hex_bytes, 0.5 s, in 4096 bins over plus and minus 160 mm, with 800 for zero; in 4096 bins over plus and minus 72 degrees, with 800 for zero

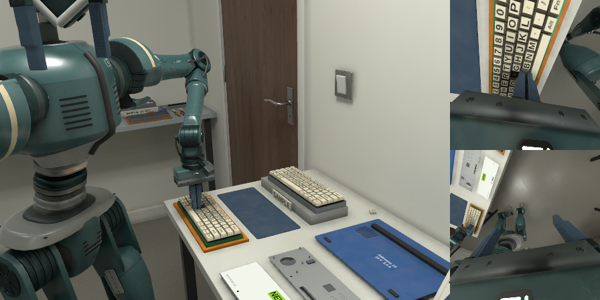R -205 48 573, 0 100 0, -41 0 -91, 110. L -119 551 1149, -1 100 0, -93 -1 -37, 3. Base. Camera 599, -2 32 95, 100 6 0

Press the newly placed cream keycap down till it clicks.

8008008008008008000008077FE89E800800800F13800800800
